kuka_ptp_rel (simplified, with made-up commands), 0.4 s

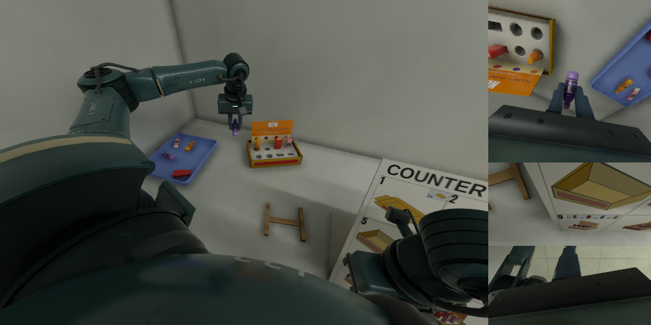R joints 97 28 -98 134 -88 82 -107, 269 -68 91, -1 0 -100, 54 -84 0, 0. L joints 101 71 -97 97 -98 91 -111, 470 441 138, 12 18 -98, -70 71 4, 20. Torso joints 329. Base. Head 42 44. Camera 90 55 462, 54 48 -69, 67 -74 0

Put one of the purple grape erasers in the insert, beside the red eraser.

R: GRIP(0.3)
L: PTP_REL {A1 -2.89, A2 -17.53, A3 -9.75, A4 14.14, A5 -34.36, A6 4.51, A7 38.03}
L: GRIP(9.8)
